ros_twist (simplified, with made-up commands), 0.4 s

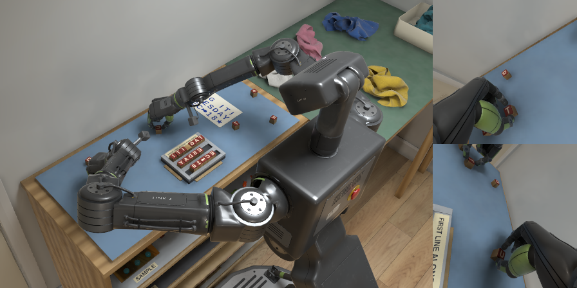R 620 3 43, 26 -6 -97, 56 82 10, 9, tips 15 30 125, 15 65 126, 6 43 74, -10 40 66, -21 39 59. L 547 266 44, 0 0 -100, -98 -22 0, 11, tips 15 -29 124, 15 -65 125, 6 -43 74, -10 -40 66, -21 -39 59. Base. Camera -299 726 1203, 46 -51 -73, -70 -71 6

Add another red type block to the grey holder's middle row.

right_twist: {linear: {x: 0.001, y: 0.001, z: -0.011}, angular: {x: 0.00, y: 0.00, z: 0.01}}
right_gripper: {position: 0.000}
right_thumb: {thumb_x: 0.001, thumb_y: 0.015, thumb_z: -0.004}
right_index: {index_x: 0.002, index_y: -0.018, index_z: -0.004}
right_middle: {middle_x: 0.000, middle_y: 0.000, middle_z: -0.003}
right_ring: {ring_x: 0.000, ring_y: 0.000, ring_z: 0.000}
right_little: {little_x: 0.000, little_y: 0.000, little_z: 0.000}
left_twist: {linear: {x: 0.000, y: -0.001, z: -0.011}, angular: {x: 0.00, y: -0.02, z: 0.00}}
left_gripper: {position: 0.000}
left_thumb: {thumb_x: 0.000, thumb_y: -0.007, thumb_z: 0.000}
left_index: {index_x: 0.003, index_y: 0.012, index_z: 0.000}
left_middle: {middle_x: 0.000, middle_y: 0.000, middle_z: 0.000}
left_ring: {ring_x: 0.000, ring_y: 0.000, ring_z: 0.000}
left_little: {little_x: 0.000, little_y: 0.000, little_z: 0.000}
cmd_vel: {linear: {x: 0.000, y: 0.000}, angular: {z: 0.000}}
